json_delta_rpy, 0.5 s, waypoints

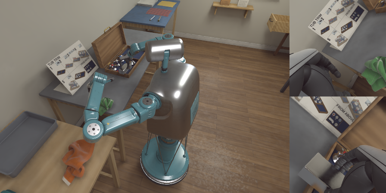R 572 -272 921, 0 0 -100, 100 3 0, 40, tips 15 19 124, 24 74 125, 7 74 125. L 459 240 1044, 0 0 -100, -98 21 0, 22, tips 15 -21 124, 15 -72 125, 6 -43 74. Base. Camera -188 819 1824, 33 -64 -69, -89 -46 1

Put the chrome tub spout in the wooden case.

{"right": {"position": {"x": 34.6, "y": -65.6, "z": -11.3}, "rotation": {"roll": -0.3, "pitch": -0.3, "yaw": 4.8}, "grip": 0.27, "thumb": {"thumb_x": 1.9, "thumb_y": 26.0, "thumb_z": -7.0}, "index": {"index_x": -1.6, "index_y": -14.3, "index_z": -3.2}, "middle": {"middle_x": -0.6, "middle_y": -13.4, "middle_z": -4.1}}, "left": {"position": {"x": 0.1, "y": 0.0, "z": -1.2}, "rotation": {"roll": -0.1, "pitch": -0.1, "yaw": 0.0}, "grip": 0.22, "thumb": {"thumb_x": 0.1, "thumb_y": 0.0, "thumb_z": 0.0}, "index": {"index_x": 0.0, "index_y": 0.9, "index_z": -0.1}, "middle": {"middle_x": -0.1, "middle_y": -0.1, "middle_z": 0.2}}, "base": {"forward": 0.2, "left": -0.4, "turn_left": 0.0}}
